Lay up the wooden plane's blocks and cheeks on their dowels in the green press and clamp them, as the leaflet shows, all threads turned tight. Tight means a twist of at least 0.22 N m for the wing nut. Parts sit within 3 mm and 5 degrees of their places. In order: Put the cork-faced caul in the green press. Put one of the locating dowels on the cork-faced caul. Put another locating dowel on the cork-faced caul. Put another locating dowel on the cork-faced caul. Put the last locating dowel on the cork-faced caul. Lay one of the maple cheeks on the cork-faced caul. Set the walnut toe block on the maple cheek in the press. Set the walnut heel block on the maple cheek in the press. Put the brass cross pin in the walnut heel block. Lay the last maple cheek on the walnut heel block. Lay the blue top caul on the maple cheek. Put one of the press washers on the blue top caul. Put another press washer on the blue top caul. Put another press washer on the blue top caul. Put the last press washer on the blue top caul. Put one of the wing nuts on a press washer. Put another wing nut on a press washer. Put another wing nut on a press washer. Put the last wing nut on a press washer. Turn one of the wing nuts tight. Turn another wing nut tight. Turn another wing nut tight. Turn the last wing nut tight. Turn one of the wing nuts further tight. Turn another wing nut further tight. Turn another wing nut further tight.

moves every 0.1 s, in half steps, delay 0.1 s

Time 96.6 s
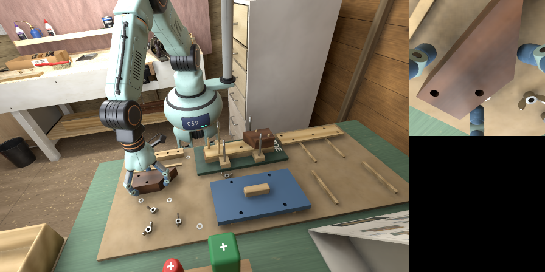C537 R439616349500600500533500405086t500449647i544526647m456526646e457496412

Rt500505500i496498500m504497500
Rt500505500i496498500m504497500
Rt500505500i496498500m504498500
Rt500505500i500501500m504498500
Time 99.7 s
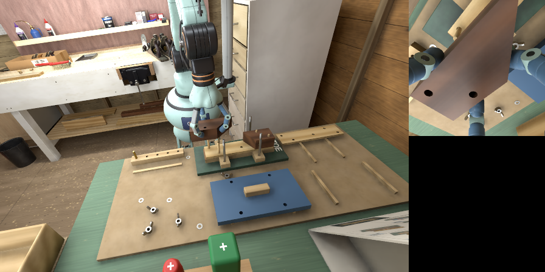C537 R494585373499600499533499405064t500455647i535520646m469518645e477474443

R531532511
R511536504
R501524502
hold
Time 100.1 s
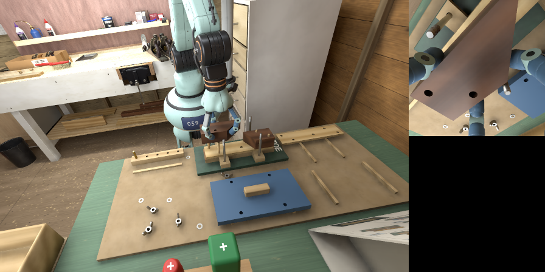C537 R498591374500600500532500405064t500455647i535520646m469518645e479475441

hold
hold
R504502499503498500500
R507504499503494500500
R507506499503494500500
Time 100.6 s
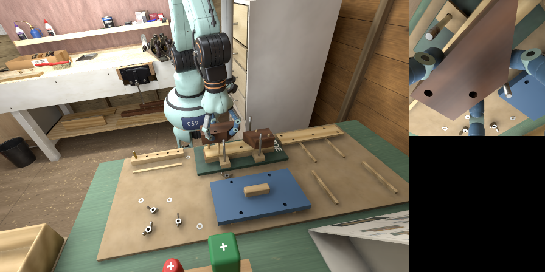C537 R499592374500600501534501406064t500455647i535520646m469518645e479476439

R506506501503494500500
R503506500
R501506502
R500508500
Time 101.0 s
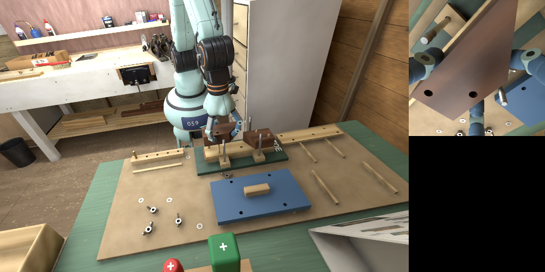C537 R500593374500600502537502407064t500455647i535520646m469518645e480477438

R500508500
hold
hold
hold
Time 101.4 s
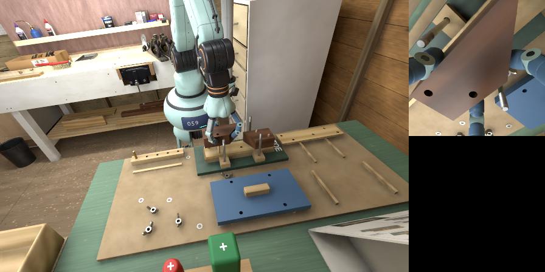C537 R500595374500600502537502407064t500455647i535520646m469518645e480477437

R500516500
R499534498
R499540498
R500536497500502500500
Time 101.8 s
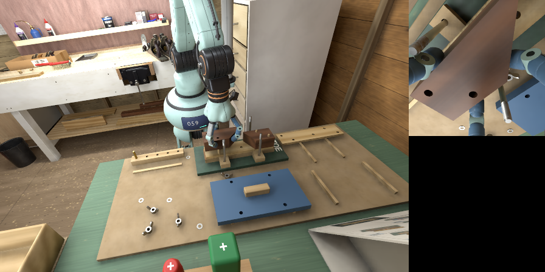C537 R500601374500600502537502407064t500455647i535520646m469518645e481479434

R502528499
R500518500
hold
R500502500
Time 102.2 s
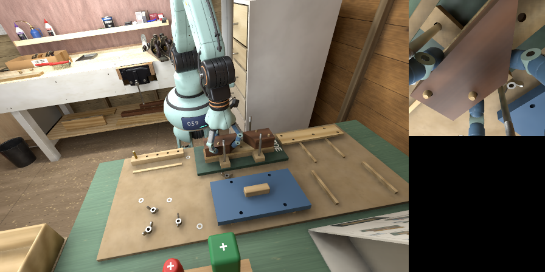C537 R500605374500600502536502407064t500455647i535520646m469518645e482481431

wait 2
Rt500513498i497491498m503494499
Rt500504500i499497500m501497500
Rt500499500i501501500m499500500
Rt500497500i503501500m497501500
Rt500495500i505502500m495502500
Rt500493500i509505500m487507501
Rt500496500i507504500
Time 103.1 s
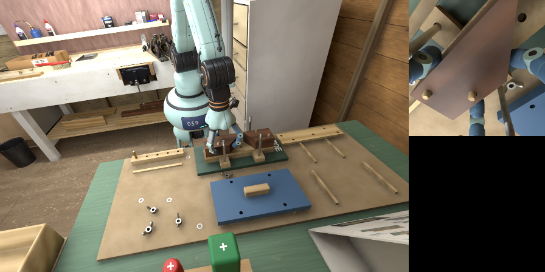C537 R500605374500600502536502407073t500450647i538522647m466520646e482481431

Rt500501499i504503500m493504500
hold
Rt500502500
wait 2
R500478500
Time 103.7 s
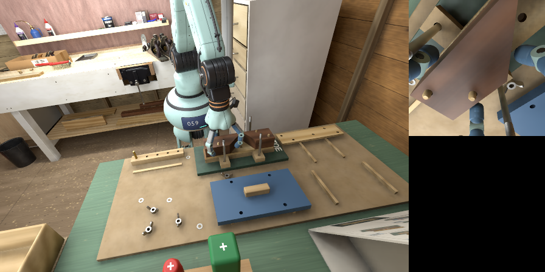C537 R500605374500600502536502407084t500449647i544525647m457525646e482481431

R500454500
R500440500
R498432501t500506500i495497500m505497500
R493430501t500512500i490494500m511494500
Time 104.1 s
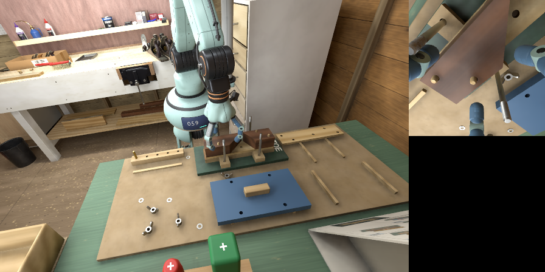C537 R500595374500600502536502407084t500450647i543525647m457525646e480476438

R481438502500504500500t500512500i490494500
R448472505500510500500t500512500i490494500m510494500
R415506508500516500500t500513500i490494500m510494500
R401522506500518500500t500513500i489494500m510494500
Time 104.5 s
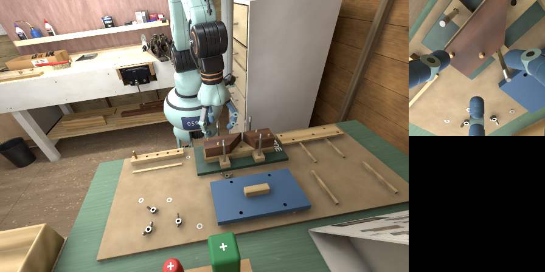C537 R492586375500600501531501405057t500464647i532519647m468518646e476473444

R399524507500518500500t500513500i489494500m510494500
R398524509498518501500t500506500i489494500m510494500
R398522509500520503500t500506500i495497500m504498500
R399522510500520503500i495497500m504498500
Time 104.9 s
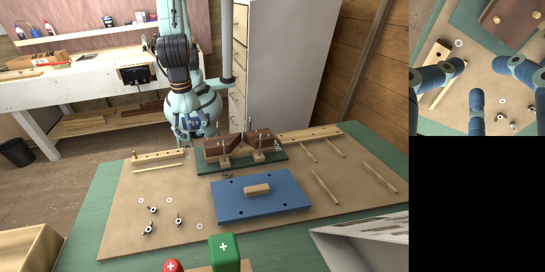C537 R470591376501600501518501402029t500478647i520512647m480511647e470473443

R399522507500518503500t500504499i497498499m503499499
R398524509498518501500t500507497i491495496m508495497
R398524509498518501500t500501500i499499500m502499500
R401522509500518503500t500498501
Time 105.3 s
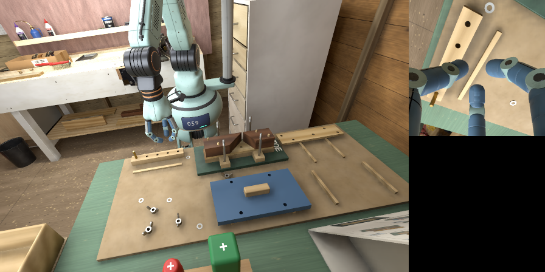C537 R447596378501600500504500400016t500484645i514508645m485509645e463475439

R399522507500520503500
R402524508500518503500
R412522508500516503500
R435522505500512503500
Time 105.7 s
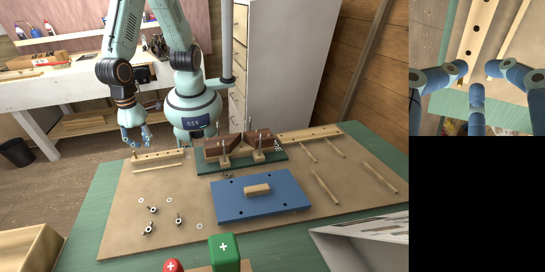C537 R426601380501600500490500401021t500481647i516509647m484509646e454479435

R458522502500508503500
R481514502
R494504499
R500500500
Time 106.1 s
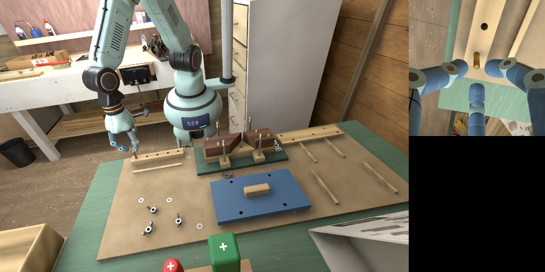C537 R418604380500600500485500401021t500481647i516509647m484509646e451480433

hold
hold
R500514500
R500526500
R500530500
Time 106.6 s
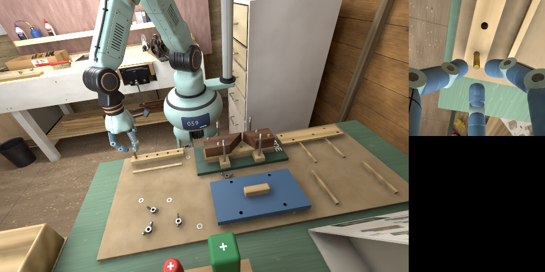C537 R418606380500600500485500401021t500481647i516509647m484509646e451482431

R500526500
R500516500
hold
hold
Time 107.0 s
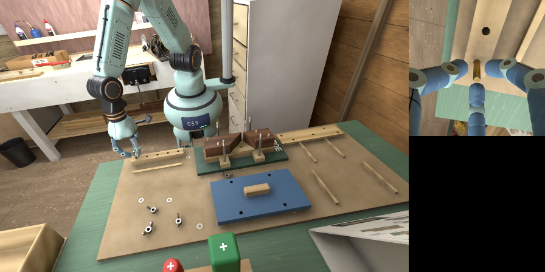C537 R418611380500600500485500401021t500481647i516509647m484509646e450483429

Rt500506500i496498500m504498500
hold
Rt500506500i495497500m504498500
Rt500506500i495497500m504498500
Rt500506500i495497500m504498500
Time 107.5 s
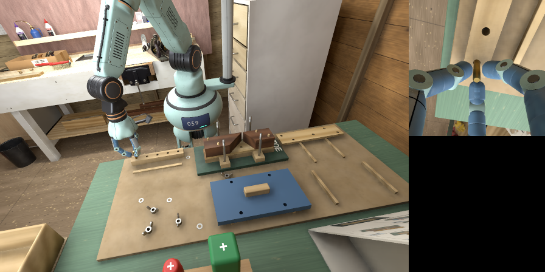C537 R418611380500600500485500401011t500487647i512507647m488507646e450483429

Rt500506500i495497500m504498501
Rm504497500
Rt500503498i496498497m503498498
Rt500506496i492495495m507496495
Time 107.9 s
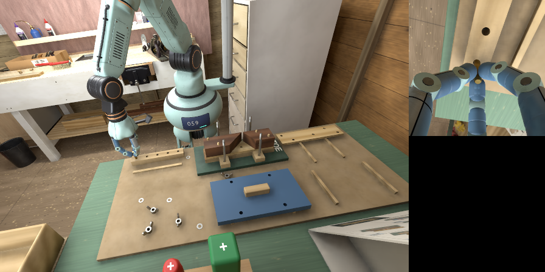C537 R418610380499600500485500401004t500491648i509505648m490506648e450483429

Rt500509494i488493492m511494492
Rt500509495
hold
Rm510494494
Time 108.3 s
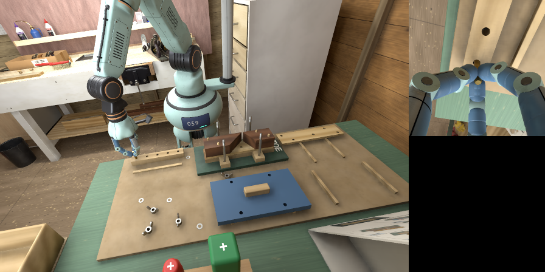C537 R418611380500600500485500401002t500492646i508505647m491506646e450483429

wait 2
R500482500
R500464500
R501452502
R506450501
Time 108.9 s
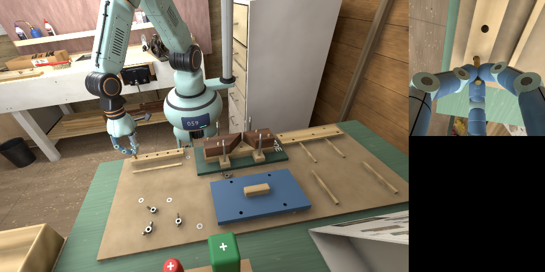C537 R418605380499600500485500401002t500492646i508505647m491506646e452480433

R536454497
R570462496
R594472498
R603476496
